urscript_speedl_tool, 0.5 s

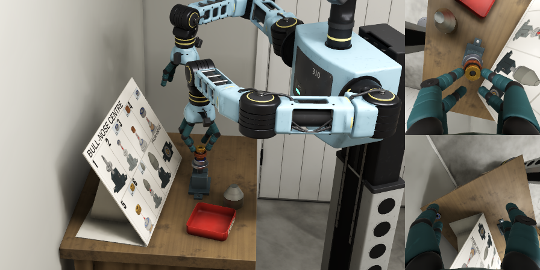R -39 909 1807, 0 100 0, 86 0 -51, 112, tips 19 -66 131, 19 66 131, -19 66 131, -19 -66 131. L 7 970 1568, 0 100 0, -97 0 -23, 28, tips 18 22 131, 19 -22 131, -19 -19 130, -19 19 130. Base. Camera 1108, 1 52 86, 100 -2 0

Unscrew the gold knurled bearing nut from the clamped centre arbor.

speedl(in_tool([0.000, 0.000, 0.000, 0.00, 0.00, 0.00]), a=5) # right
rq_move(0) # right
set_thumb([0.000, 0.000, 0.000]) # right
set_index([0.000, 0.000, 0.000]) # right
set_middle([0.000, 0.000, 0.000]) # right
set_ring([0.000, 0.000, 0.000]) # right
speedl(in_tool([0.020, -0.033, 0.001, 0.00, 0.00, 2.14]), a=5) # left
rq_move(188) # left
set_thumb([0.000, 0.002, 0.001]) # left
set_index([0.000, 0.000, 0.000]) # left
set_middle([0.000, -0.002, 0.000]) # left
set_ring([0.000, 0.003, 0.001]) # left
set_base([0.000, 0.000, 0.000])
